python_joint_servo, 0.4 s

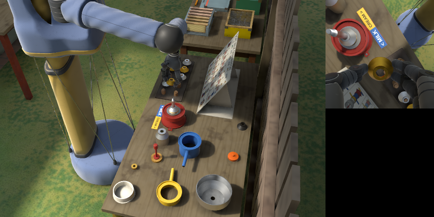R joints 91 29 -118 120 -70 -8 46, 554 -124 172, -8 -7 -99, -67 74 0, 51, tips 0 -37 176, 15 36 178, -15 36 178. Torso joints 880. Base. Camera 698 -1681 1507, -9 70 -71, 100 9 -4
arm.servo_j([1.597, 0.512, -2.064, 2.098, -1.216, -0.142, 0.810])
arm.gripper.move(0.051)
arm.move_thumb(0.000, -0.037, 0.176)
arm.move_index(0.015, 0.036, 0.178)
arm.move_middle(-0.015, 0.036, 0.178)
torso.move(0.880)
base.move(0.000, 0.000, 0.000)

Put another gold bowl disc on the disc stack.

arm.servo_j([1.663, 0.661, -2.099, 2.103, -1.248, -0.079, 0.665])
arm.gripper.move(0.036)
arm.move_thumb(0.000, -0.023, 0.173)
arm.move_index(0.015, 0.024, 0.175)
arm.move_middle(-0.015, 0.025, 0.175)
torso.move(0.879)
